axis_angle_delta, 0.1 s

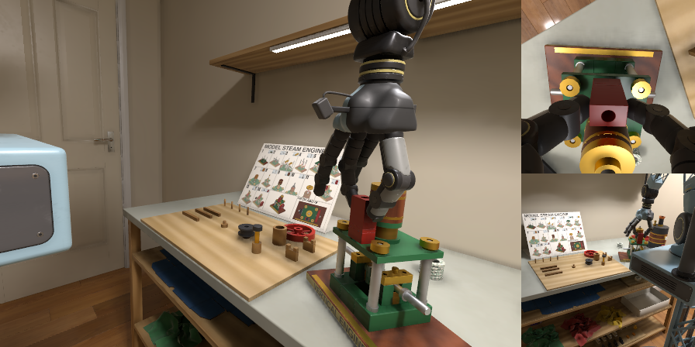R 535 -209 1003, 3 3 -100, 55 83 4, 29, tips 0 -27 175, 30 95 176, 0 25 177, -30 99 175. Camera 132 -349 1096, 73 66 -15, 68 -74 5

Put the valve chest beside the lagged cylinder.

position: 0.0 0.0 -0.2; gripper: 1.5; thumb: 0.0 0.3 -0.1; index: 0.0 0.0 0.0; middle: 0.0 -0.5 -0.1; ring: 0.0 0.0 0.0
